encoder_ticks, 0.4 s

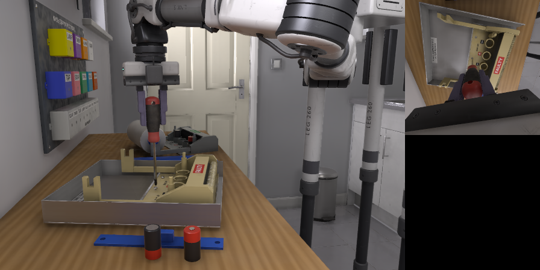R joints -45 98 77 120 76 97 22, 630 -114 179, -1 -1 -100, -99 15 1, 31. Torso joints 673. Base. Camera 861 565 278, -45 -87 -19, -89 46 -1
1539,3161,2926,3410,2915,3150,2300,31,673,0,0,2048

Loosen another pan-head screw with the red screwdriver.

1541,3160,2929,3410,2920,3150,2302,21,673,0,0,2048
